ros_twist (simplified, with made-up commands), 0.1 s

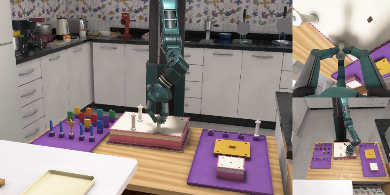R 579 -11 124, 2 -3 -100, -10 99 -3, 10, tips 0 -15 150, 11 6 150, -11 6 150. Base. Camera 1989 38 653, -95 -7 -29, -8 100 1

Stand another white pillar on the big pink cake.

twist: {linear: {x: 0.000, y: 0.000, z: 0.000}, angular: {x: 0.00, y: 0.00, z: 0.00}}
gripper: {position: 0.010}
thumb: {thumb_x: 0.000, thumb_y: 0.000, thumb_z: 0.000}
index: {index_x: 0.013, index_y: 0.002, index_z: -0.008}
middle: {middle_x: -0.012, middle_y: 0.001, middle_z: -0.008}
cmd_vel: {linear: {x: 0.000, y: 0.000}, angular: {z: 0.00}}
